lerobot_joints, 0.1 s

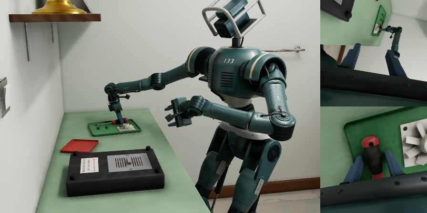R joints 34 59 -9 30 -135 94 148, 304 -698 26, -25 6 -97, 21 98 1, 48. L joints 51 50 -58 114 -69 48 41, 406 31 241, 0 -91 -42, -1 -42 91, 56. Torso joints 414. Base. Camera 1179 1267 659, -49 -83 -25, -86 51 -1
{"right_j1.pos": 33.9, "right_j2.pos": 58.7, "right_j3.pos": -9.2, "right_j4.pos": 30.5, "right_j5.pos": -134.7, "right_j6.pos": 94.2, "right_j7.pos": 148.0, "right_grip.pos": 44, "left_j1.pos": 51.3, "left_j2.pos": 49.8, "left_j3.pos": -58.2, "left_j4.pos": 114.2, "left_j5.pos": -68.6, "left_j6.pos": 48.2, "left_j7.pos": 41.2, "left_grip.pos": 51, "t1.pos": 414.1, "forward.pos": 0.0, "left.pos": 0.0, "turn_left.pos": 0.0}

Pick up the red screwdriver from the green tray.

{"right_j1.pos": 33.8, "right_j2.pos": 58.5, "right_j3.pos": -9.3, "right_j4.pos": 30.1, "right_j5.pos": -134.7, "right_j6.pos": 93.6, "right_j7.pos": 147.9, "right_grip.pos": 44, "left_j1.pos": 51.3, "left_j2.pos": 49.8, "left_j3.pos": -58.2, "left_j4.pos": 114.2, "left_j5.pos": -68.6, "left_j6.pos": 48.2, "left_j7.pos": 41.2, "left_grip.pos": 51, "t1.pos": 414.1, "forward.pos": 0.0, "left.pos": 0.0, "turn_left.pos": 0.0}
